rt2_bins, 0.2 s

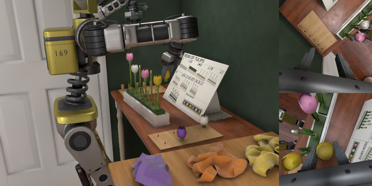R 405 75 217, -21 31 -93, 82 57 0, 38. L 381 488 392, 5 -7 -100, -81 -59 0, 52. Base. Camera -81 -1122 546, 27 91 -31, 96 -29 -4

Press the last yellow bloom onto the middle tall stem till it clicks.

0 115 160 144 129 129 129 189 128 128 128 128 128 128 134 128 128 128
